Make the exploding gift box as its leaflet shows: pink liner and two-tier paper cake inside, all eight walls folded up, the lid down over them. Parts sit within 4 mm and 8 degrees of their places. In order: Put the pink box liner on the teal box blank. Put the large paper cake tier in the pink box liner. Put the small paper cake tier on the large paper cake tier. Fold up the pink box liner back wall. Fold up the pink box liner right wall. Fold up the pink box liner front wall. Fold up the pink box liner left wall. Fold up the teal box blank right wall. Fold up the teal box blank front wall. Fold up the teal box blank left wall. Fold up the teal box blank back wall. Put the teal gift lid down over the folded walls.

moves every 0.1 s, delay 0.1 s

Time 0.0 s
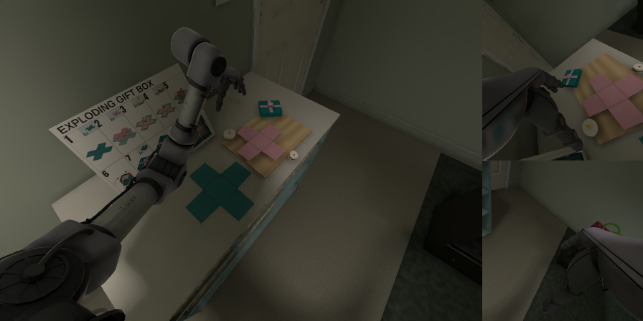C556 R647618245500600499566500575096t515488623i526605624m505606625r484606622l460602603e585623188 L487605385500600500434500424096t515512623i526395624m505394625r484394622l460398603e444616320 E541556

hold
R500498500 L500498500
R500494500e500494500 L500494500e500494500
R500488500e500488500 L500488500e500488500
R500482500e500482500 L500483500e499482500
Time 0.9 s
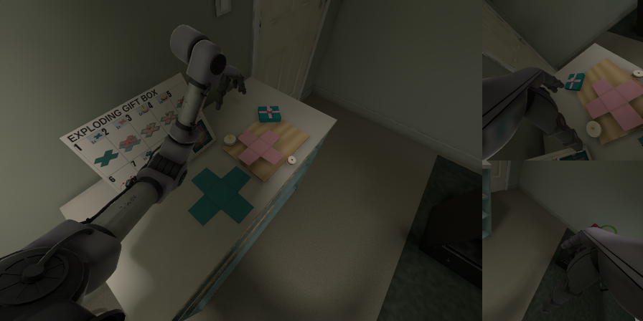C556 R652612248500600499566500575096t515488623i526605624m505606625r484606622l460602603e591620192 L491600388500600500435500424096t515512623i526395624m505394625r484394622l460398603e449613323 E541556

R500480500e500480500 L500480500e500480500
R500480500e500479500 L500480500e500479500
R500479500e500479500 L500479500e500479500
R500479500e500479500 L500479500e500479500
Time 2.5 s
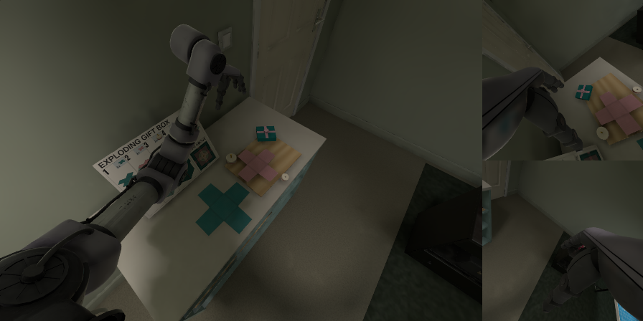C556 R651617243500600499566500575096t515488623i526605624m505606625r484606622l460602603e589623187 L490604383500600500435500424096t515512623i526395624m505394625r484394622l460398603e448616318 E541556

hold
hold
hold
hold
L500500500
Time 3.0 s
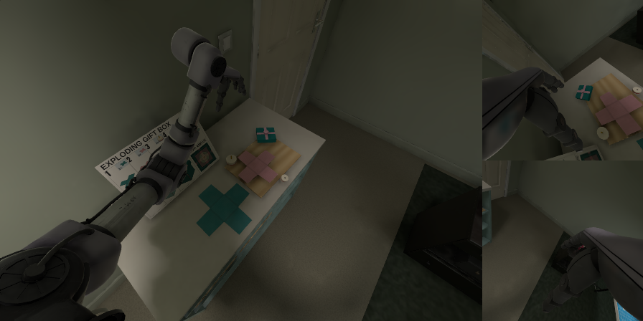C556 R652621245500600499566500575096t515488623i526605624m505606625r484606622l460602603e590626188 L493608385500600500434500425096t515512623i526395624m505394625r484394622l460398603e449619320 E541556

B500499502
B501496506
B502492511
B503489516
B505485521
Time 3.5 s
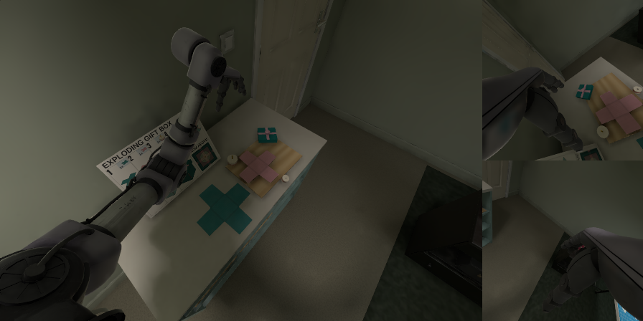C556 R653621245500600499566500575096t515488623i526605624m505606625r484606622l460602603e591626188 L492608384500600500435500424096t515512623i526395624m505394625r484394622l460398603e449619319 E541556

B506482527
B507478533
B507475537
B509471542
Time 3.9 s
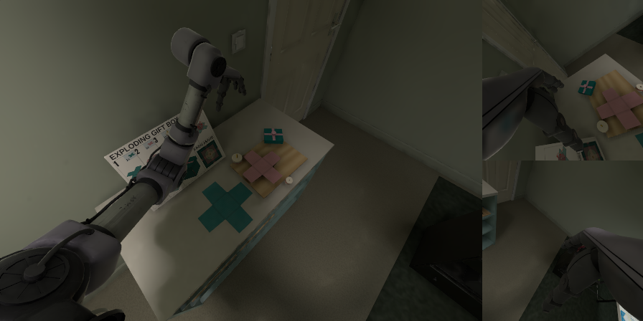C557 R652619244500600499566500575096t515488623i526605624m505606625r484606622l460602603e590625187 L492607384500600500434500424096t515512623i526395624m505394625r484394622l460398603e448618319 E541556

B510468547
B512465553
B513462557
B514460560
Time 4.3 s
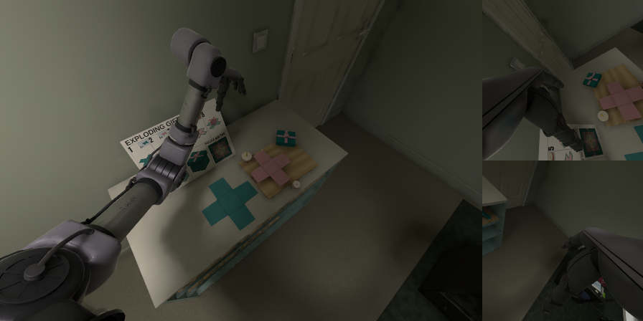C556 R649619245500600499565500576096t515488623i526605624m505606625r484606622l460602603e587624188 L487606383500600500436500424096t515512623i526395624m505394625r484394622l460398603e444617317 E541556

B514458563
B515455568
B516451573
B517450574
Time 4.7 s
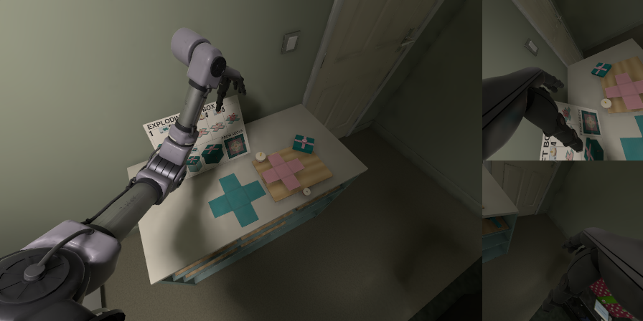C556 R653617247500600499564501576096t515488623i526605624m505606625r484606622l460602603e592622189 L490605383500600500436500423096t515512623i526395624m505394625r484394622l460398603e448616317 E541556

B518449576
B519448579
B520445584
B520443586
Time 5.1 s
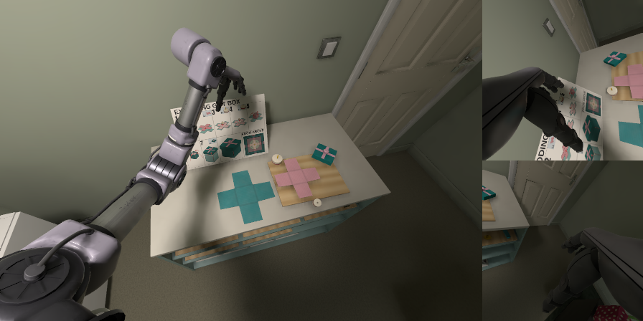C556 R653618249500600499563501578096t515488623i526605624m505606625r484606622l460602603e593623190 L487605382500600500438500422096t515512623i526395624m505394625r484394622l460398603e446616315 E541556

B520443585
B521441588
B522441589
B522440590
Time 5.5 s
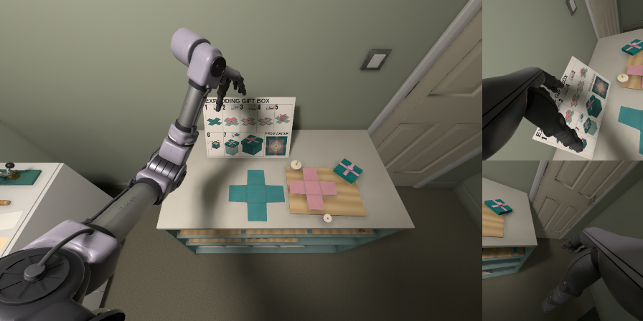C556 R653623245500600499564501577096t515488623i526605624m505606625r484606622l460602603e593628186 L489610379501600500437500422096t515512623i526395624m505394625r484394622l460398603e448621313 E541556

B522441589
B521441589
B521441590
B522439592
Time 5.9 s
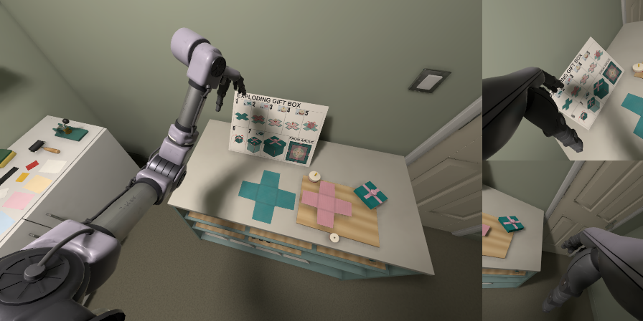C556 R654618249500600499564501577096t515488623i526605624m505606625r484606622l460602603e594623190 L490605383501600500437500422096t515512623i526395624m505394625r484394622l460398603e448616317 E541556

B522441588
B522441588
B520444585
B519445584
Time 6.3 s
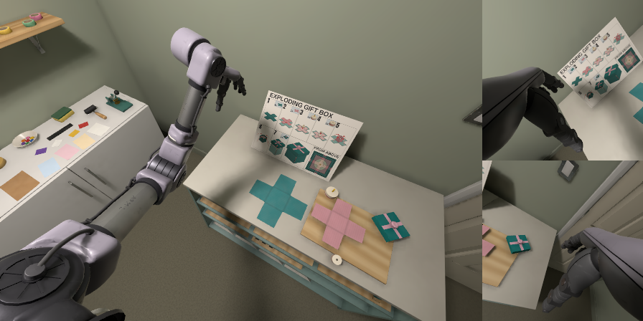C556 R649614246500600499565501576096t515488623i526605624m505606625r484606622l460602603e587620189 L487602383501600500436500424096t515512623i526395624m505394625r484394622l460398603e444613317 E541556

B519445583
B519446580
B519447579
B518450576
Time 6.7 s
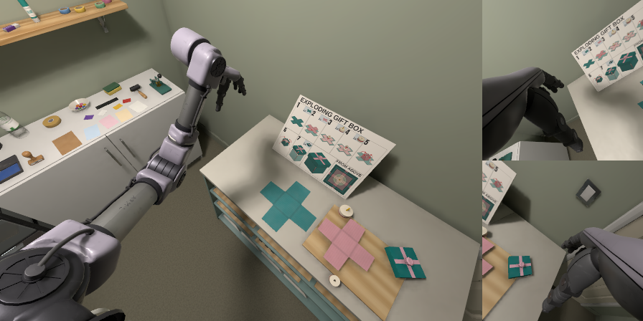C556 R653615247500600499564501577096t515488623i526605624m505606625r484606622l460602603e593620189 L490603383501600500436500423096t515512623i526395624m505394625r484394622l460398603e448614317 E541556

B517453572
B515455567
B514457563
B513460559
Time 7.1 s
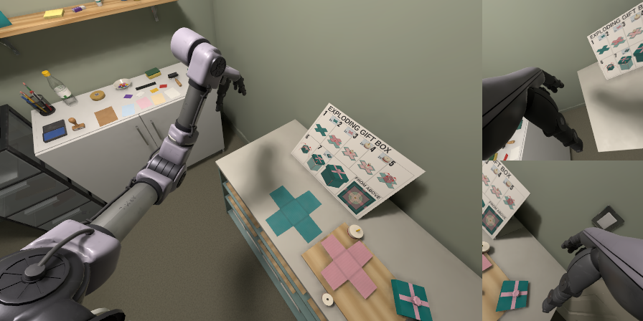C556 R650617248500600499564501577096t515488623i526605624m505606625r484606622l460602603e590623190 L487605383501600500436500423096t515512623i526395624m505394625r484394622l460398603e445616317 E541556

B512463556
B511466551
B510469546
B509472541
